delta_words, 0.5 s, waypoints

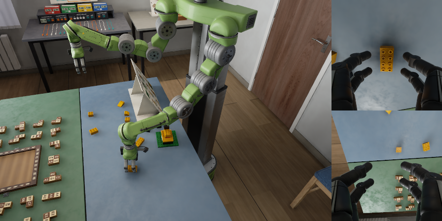R -508 751 1270, 1 100 0, 26 0 -97, 53, tips 19 -35 146, 18 35 147, -18 34 146, -18 -35 147. L -157 1024 755, 0 100 0, -3 0 -100, 60, tips 18 38 146, 18 -38 146, -18 -38 146, -18 38 146. Base. Camera 1074, 2 65 76, 100 -2 0

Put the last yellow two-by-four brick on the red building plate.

R left 1 near 1 open 1t500499500i500501499m500501500r500500499 L left 3 down 33 ccw 1 close 31t500482500i500517500m500518500r500483500 B500500500
